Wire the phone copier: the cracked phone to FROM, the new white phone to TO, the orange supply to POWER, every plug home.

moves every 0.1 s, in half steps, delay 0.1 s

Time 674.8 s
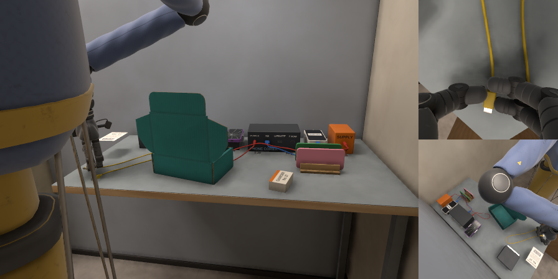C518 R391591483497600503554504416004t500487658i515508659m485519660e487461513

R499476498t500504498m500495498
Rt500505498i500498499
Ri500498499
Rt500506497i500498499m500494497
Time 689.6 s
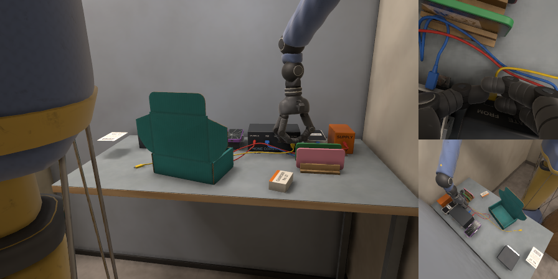C518 R577586501505599490400505501000t500490660i515500658m485520662e583437420

Rt500510493i500497497m500485492
Rt500509494i500498498m500486493
R499496494t500508495i500499499
R495494489t500507495m500487494
R494494483t500506497i500500499m500489495
R492492479t500504498i500502501m500491496
R484486482503504501500t500503498m500492496
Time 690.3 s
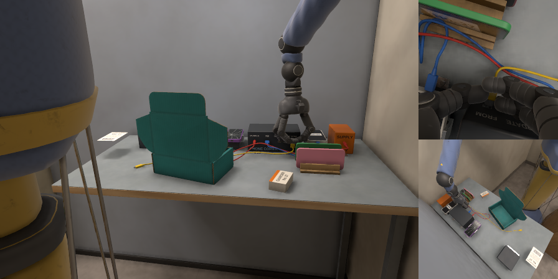C518 R576585499505599491400505501000t500489661i515501658m485519662e584436418

R472480484507508503500t500504497m500492496
R456470489509512504500
R442466493512518504500
R431470486510534505500
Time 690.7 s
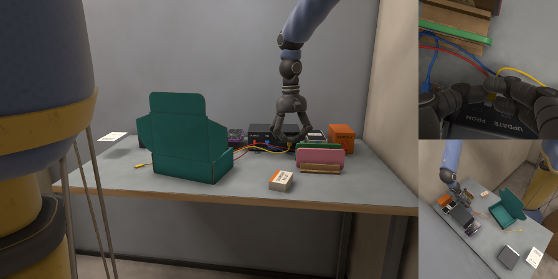C518 R569581496503600496400503509000t500489661i515502659m485519661e586433410

R427480472508548505500m500492496e509508464
R429494461504558502500t500505496e507512470
R439506450501564502500t500506496m500491496e504508479
R464520440498566501500i500499500e505504478
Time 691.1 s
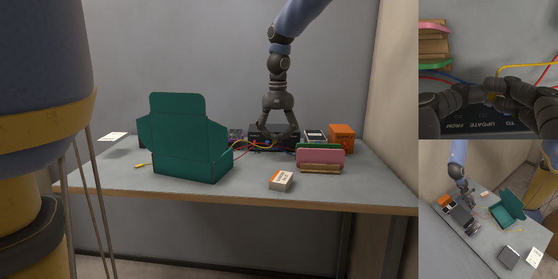C518 R554578490500600500411500545000t500489661i515502659m485519661e587434403

R487532433498564501500t500507495i500499499e504502472
R502538438501554502500m500490496
R510542447500542500500
R508540467500526500500
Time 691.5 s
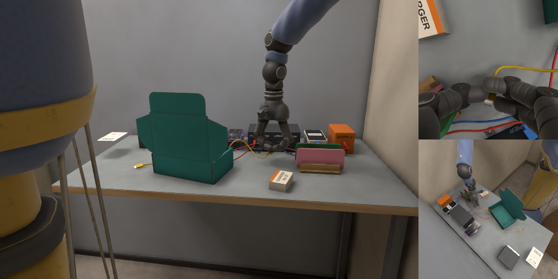C518 R551585479500600500435500576000t500489661i515502658m485519661e588434398

R502536485500512500500
R500526496
R499518498t500506496m500491496
R499512498t500505497i500501501m500492496
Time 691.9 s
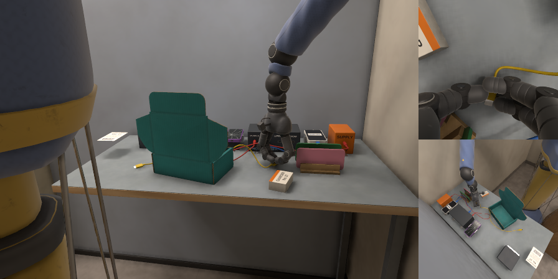C518 R553594475500600500445500584000t500489661i515502658m485519662e587435401

R498508497t500504497
hold
hold
Rt500505497
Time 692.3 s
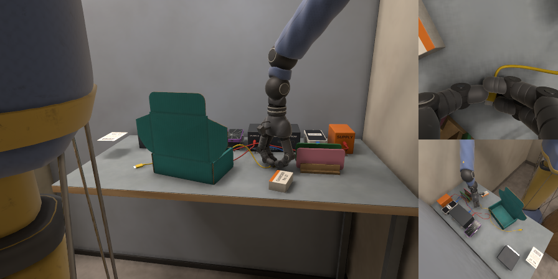C518 R553596474500600500445500584000t500489661i515502659m485519662e587435402

hold
hold
hold
Rt500506496i500499500m500491496
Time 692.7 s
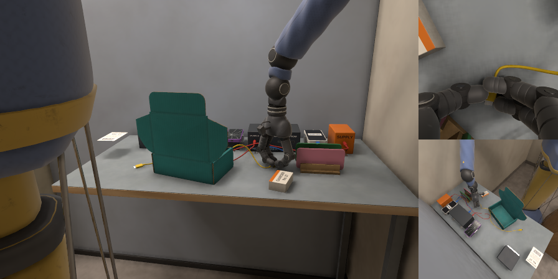C518 R553596474500600500445500584000t500489660i515502659m485519661e587435402

hold
Rt500507496
Rt500505496i500501500m500492496
Rt500505497
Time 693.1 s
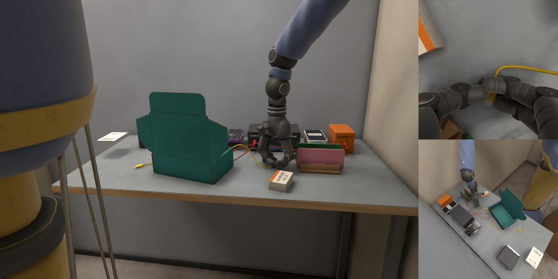C518 R553596474500600500445500584000t500489660i515502658m485519662e587435402

Ri500501501m500493497
R499498498t500504497i500501501
hold
Rt500505497m500492496
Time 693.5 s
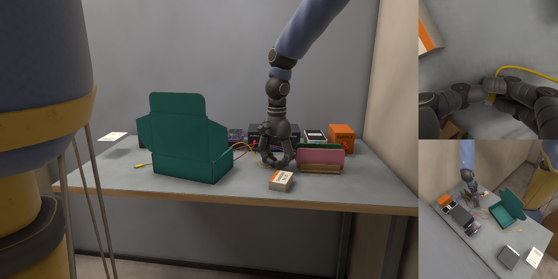C518 R553596474500600500445500584000t500489660i515502658m485519661e587435402

hold
Ri500500501
Rt500506496i500499500m500491496
Rt500507496
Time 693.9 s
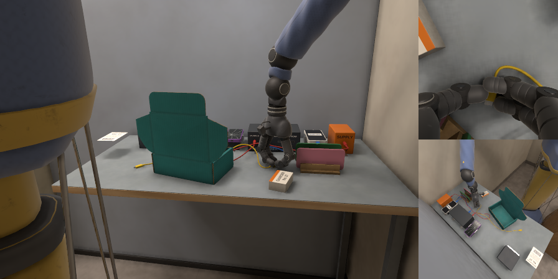C518 R553596474500600500445500584000t500489660i515502659m485519661e587435402

Rt500506497m500492497
Rt500502499m500497499
Rt500499500i500501500m500501500
Rt500498500i500503500m500502500
Rt500496500i500504500m500504500
Rt500495500i500505501m500505500
Rt500488499i500519501m500510499
Rt500489499i500523501m500508499
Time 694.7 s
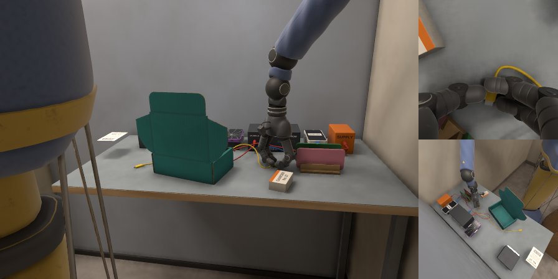C518 R553596474500600500445500584006t500485661i515505658m485522662e587435402

Rt500492499i500523501m500503499
Rt500497499i500516501m500497499
Ri500502501m500495499
Ri500496501m500496500
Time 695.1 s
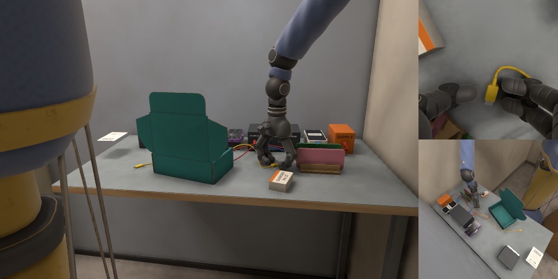C518 R553596474500600500445500584031t500475659i515529659m485528660e587435402

Ri500494501
Ri500496500
R499496498t500501500
R499494498
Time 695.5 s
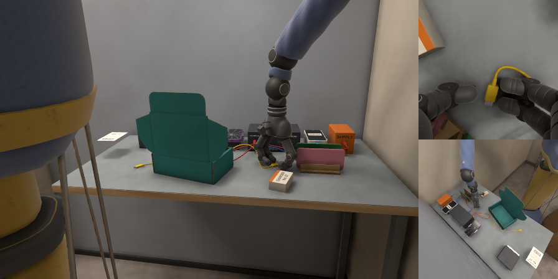C518 R553596474500600500445500584027t500474659i515524660m485524660e587435402

Ri500499500
R499494498
hold
hold
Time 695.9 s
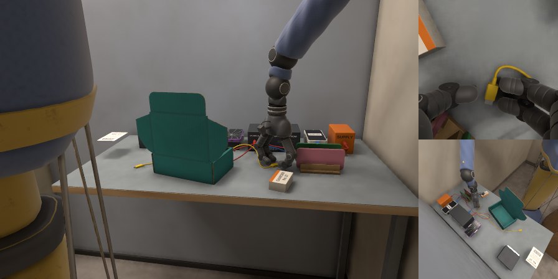C518 R553595474500600500445500584026t500475659i515523660m485524660e587435402

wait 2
R498496497
hold
R495498499500506500500
R490500504500512500500
R489500505500516500500
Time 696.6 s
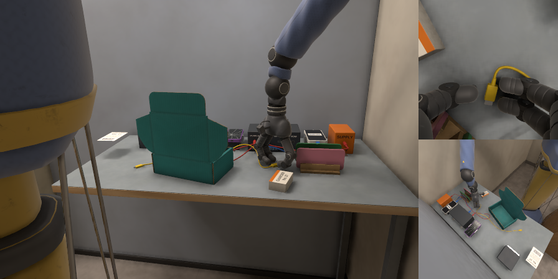C518 R552595475500600500448500585026t500475659i515523660m485524660e587435402

R489500502500516500500
R491502501500510500500
R495504499
R498504497
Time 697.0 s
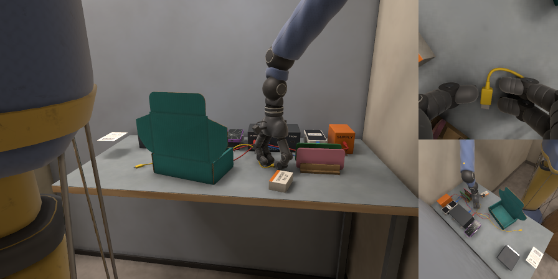C518 R550596476500600500455500590026t500475659i515523660m485524660e587435404

hold
R499498498
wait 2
Rt500503500i500497500m500496500
Rt500505500i500495500m500495500
Rm500495500
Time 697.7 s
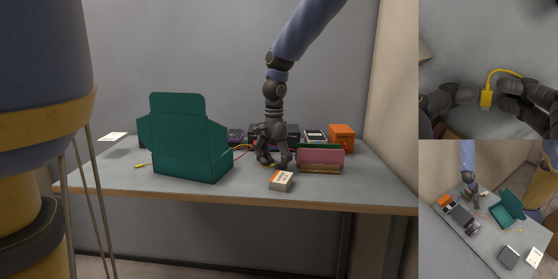C518 R550597475500600500455500590025t500476659i515523660m485523660e587435405

Rt500504500i500495500m500495500
Rt500503500i500495500m500495500
Rt500503500i500495500m500495500
Rt500503500i500495500m500495500
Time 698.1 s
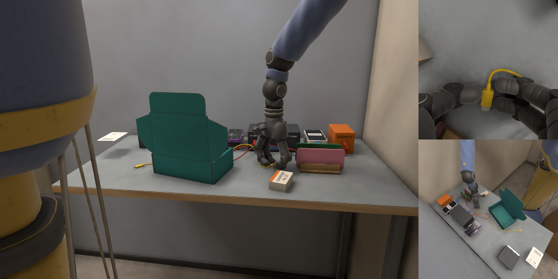C518 R550597475500600500455500590014t500481659i515517660m485517660e587435405

Rt500499499i500495500m500500499
Rt500498499i500495500
Ri500495500
Rt500501500i500498500
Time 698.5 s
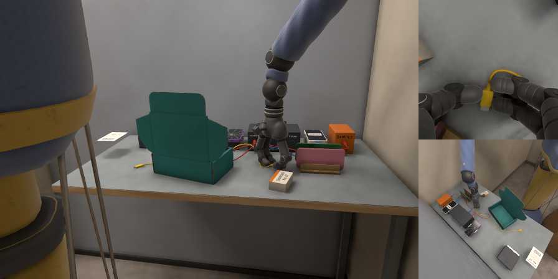C518 R550597475500600500455500590011t500480659i515511660m485516660e587435405

Rt500507497i500497498m500495498
Rt500505498i500500498m500497499
Ri500499499
Rt500503499i500498499m500497499
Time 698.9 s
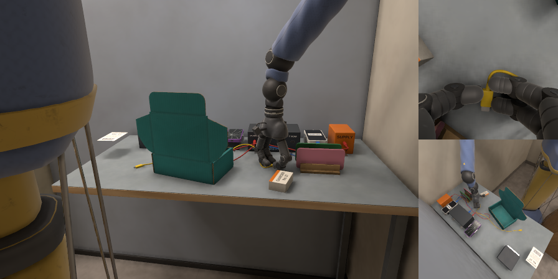C518 R550597475500600500455500590008t500482658i515510659m485515659e587435405

hold
Rt500504499i500497499
Rm500496499
Rt500505498i500496498
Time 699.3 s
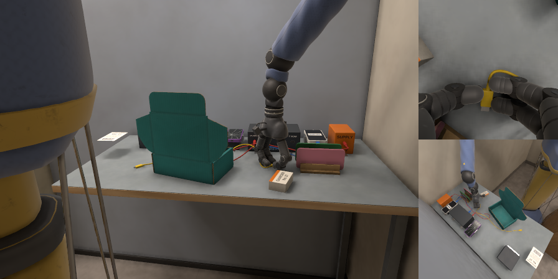C518 R550597475500600500455500590007t500482658i515510660m485515660e587435405

Ri500495498m500495498
R497498499t500506497m500494498
Re500506500
Rt500507496i500494497m500494497
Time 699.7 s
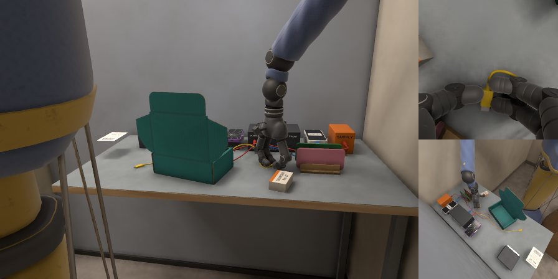C518 R550597475500600500455500590007t500483659i515510660m485514660e587436405

Rt500508496m500494497
Rm500493497
R499494498t500509496i500493497
R499488498t500509495i500493496
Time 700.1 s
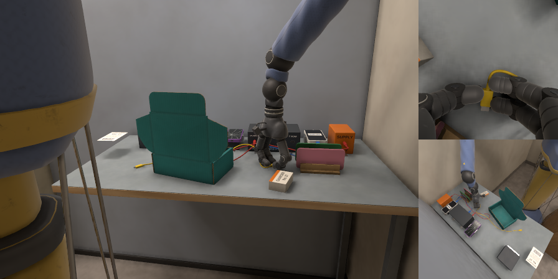C518 R550597475500600500455500590007t500483659i515510660m485514660e587436404

R499480498m500492496
R499472498
R499468498t500510494i500492495m500491495
R499466498
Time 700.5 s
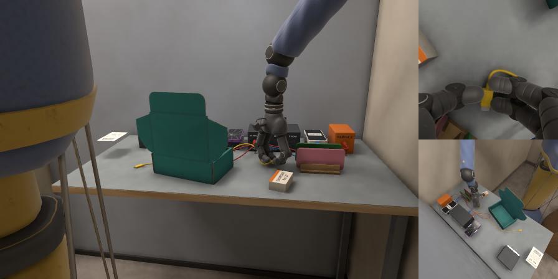C518 R550592476500600500455500590006t500483659i515510660m485514660e587435401

R498470497
Rt500512494i500491495m500490495
R499494498
Rt500512493i500490494m500489494
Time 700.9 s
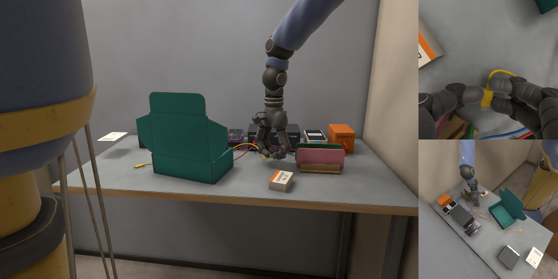C518 R550588475500600500455500589006t500483659i515510660m485514660e588434399

hold
R498494501502496499500t500513492i500489494
R497488507502488499500
R497482514500478500500t500514491i500488493m500488493
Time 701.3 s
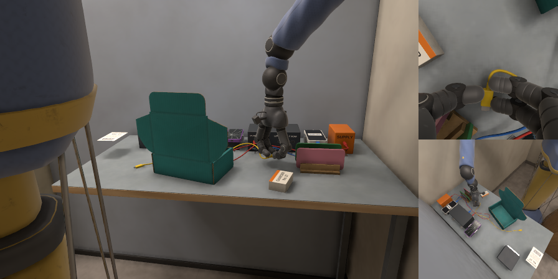C518 R550588476500600500452500588006t500483659i515509661m485514660e588434399

R496476521500470500500e500504507
R500470531500458500500e497504511
R508466540500444500500t500515490i500487492m500486492e497502518
R519470547499434503500e495500526
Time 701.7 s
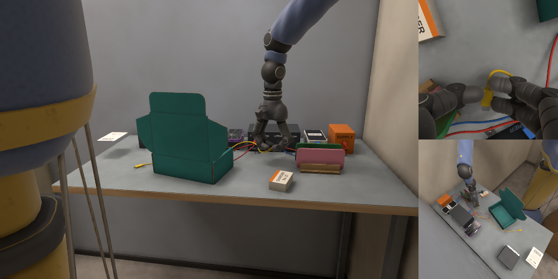C518 R550583482500600500431500573006t500483659i515509661m485514660e588434400

R532478553498432504500e496504535
R549488550498436504500t500517489i500486491m500485492
R563500541499444503500
R565512526499458503500
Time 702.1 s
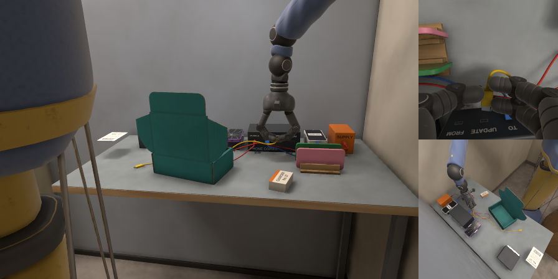C518 R559580493497600498405498532006t500483659i515509661m485514660e587435405

R556518511500476500500t500518488m500484491
R544518499502490499500
R532514495
R523508495500500500500
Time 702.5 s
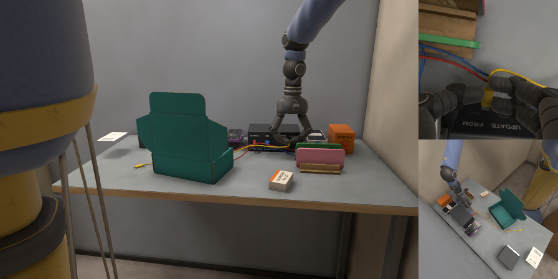C518 R572584495497600497401497516006t500483659i515509661m485514660e586434409

R515506498
R510504496
Rt500519487i500484490m500483491
hold
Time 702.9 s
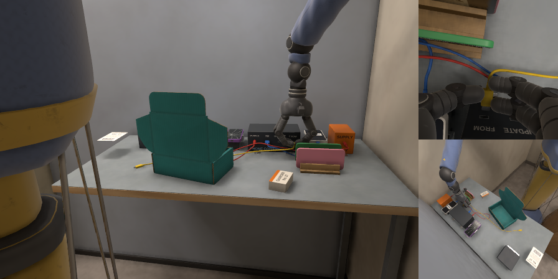C518 R574586495496600497401497516006t500483659i515509661m485514660e586434410

hold
R499496498500498500500
R499496498
hold
hold
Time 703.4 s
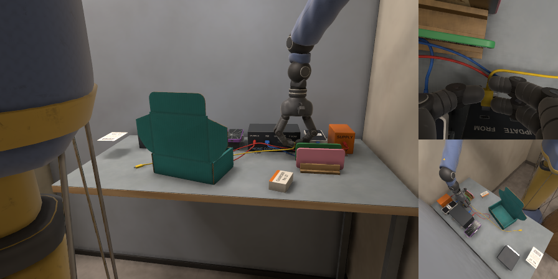C518 R574586495496600497401497515006t500483659i515509661m485514660e586434410

hold
hold
hold
hold
hold
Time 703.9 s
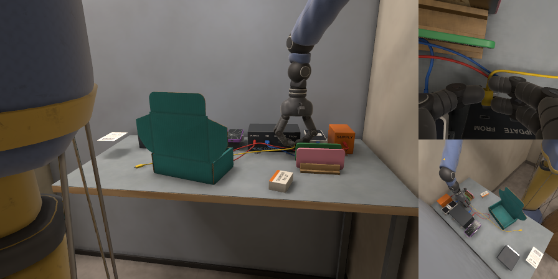C518 R574586495496600497401497515006t500484659i515509661m485514660e586434410

R498496501502500499500
R500496504501500497500
R500498507501502497500
R500498507502502496500
R501498506
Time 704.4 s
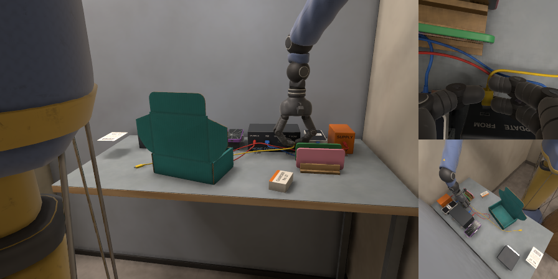C518 R574586497498600498401499516006t500484659i515509661m485514660e586435411

R500496504
R499496503502500499500
hold
hold
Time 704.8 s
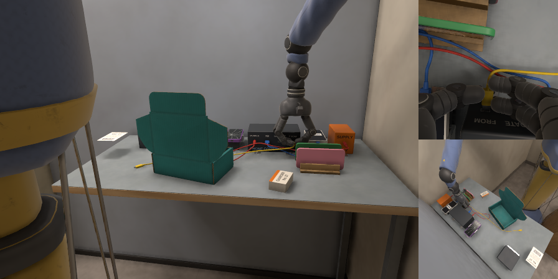C518 R575586498499600499401499516006t500484659i515509661m485514660e585435411

hold
R498498497507502500500
R498498497514506501500e509502469
R499498494518506498500
R498496497518506498500
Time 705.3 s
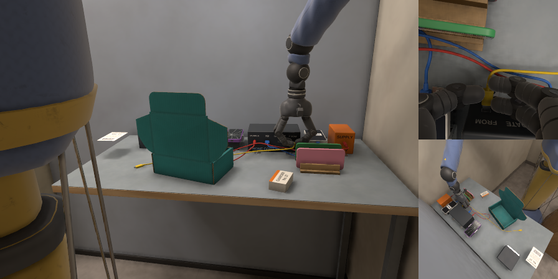C518 R575586498499600503402498518006t500484659i515509661m485514660e586434407

R498496497512504500500
hold
hold
hold
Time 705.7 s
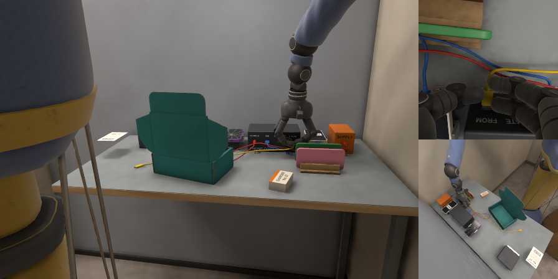C518 R575586498500599512402498521006t500484659i515509661m485514660e587434402

R499498498
R499500498
R497502499
R498502501
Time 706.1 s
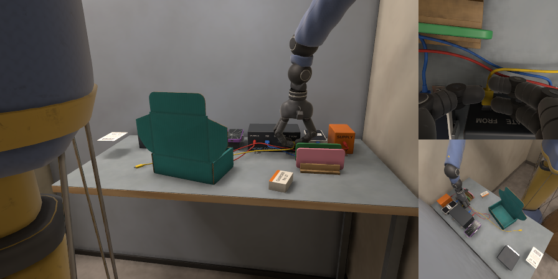C518 R575587498500599512402497521006t500484658i515509661m485515660e587434402

R499502503
hold
R499502503
R500502504
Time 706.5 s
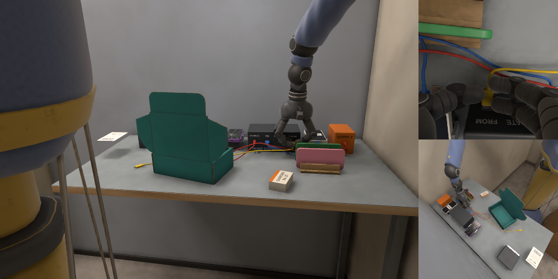C518 R575587498500599512402497521006t500484658i515509661m485515660e587434402

hold
hold
R499500503
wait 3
R498498501
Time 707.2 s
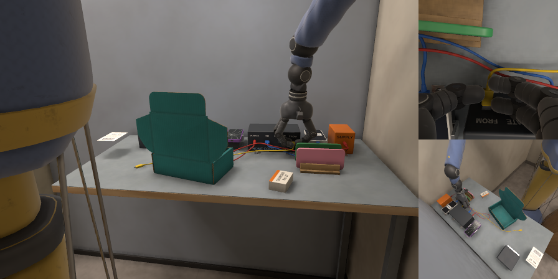C518 R575587499500599512402497521006t500484658i515509662m485515660e587434402

R498496501
R499496503
hold
R499498505
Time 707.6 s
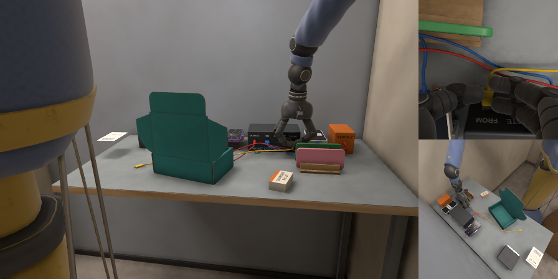C518 R575587499500599512402497521006t500484658i515509661m485515660e587434402

R500498507
hold
R500498507
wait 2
R501496506496500500500
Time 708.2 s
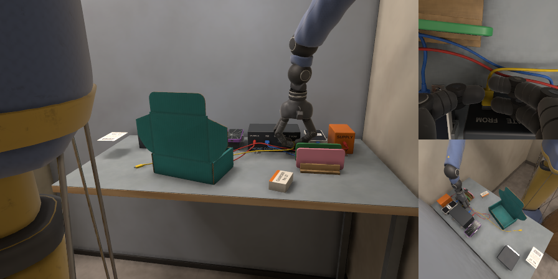C518 R575587499500599512402497521006t500484658i515509661m485515660e587434403

R501494506492500502500
R500496507494500501500
hold
R501498509
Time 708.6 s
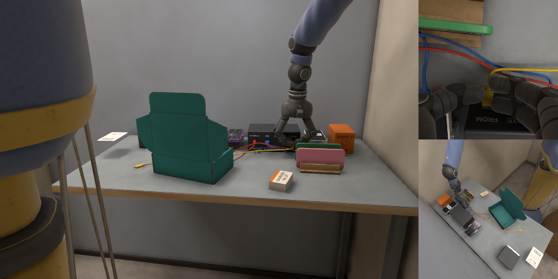C518 R575586499499600508402497520006t500484658i515509661m485515660e587434405

R501498509
R501498509
R502498511
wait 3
R500498512
R501498513
R502498515
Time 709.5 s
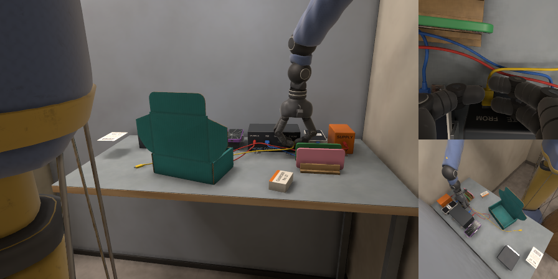C518 R575586499499600508402497520006t500484658i515509661m485515660e587434406

R502498518500500500500
hold
R503498520
hold
